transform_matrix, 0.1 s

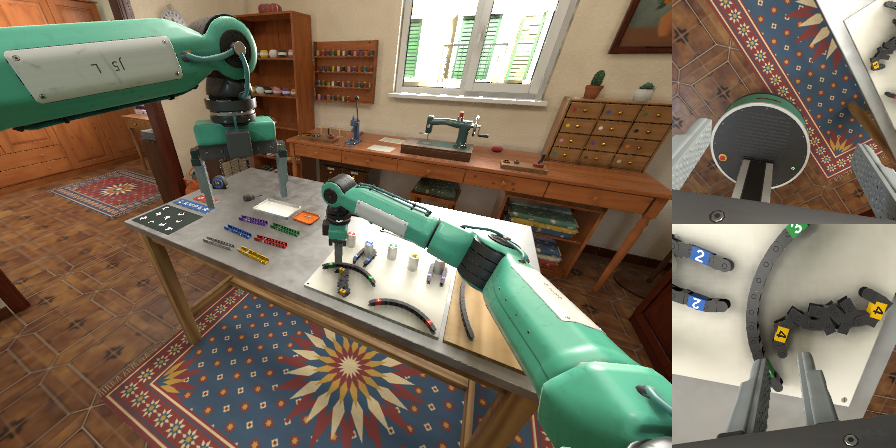R 709 -254 901, 0 -1 -100, -90 43 0, 22. L 574 -31 1192, 0 0 -100, 0 -100 0, 110. Camera 131 -24 1387, 80 -30 -52, -35 -94 0
right matrix: -0.430 -0.903 0.003 0.709 -0.903 0.429 -0.005 -0.254 0.003 -0.005 -1.000 0.901; gripper: 0.022
left matrix: 1.000 0.000 0.002 0.574 0.000 -1.000 -0.002 -0.031 0.002 0.002 -1.000 1.192; gripper: 0.110

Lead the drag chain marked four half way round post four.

right matrix: -0.429 -0.903 0.003 0.709 -0.903 0.429 -0.005 -0.253 0.003 -0.005 -1.000 0.882
left matrix: 1.000 0.000 0.001 0.574 0.000 -1.000 -0.001 -0.031 0.001 0.001 -1.000 1.192
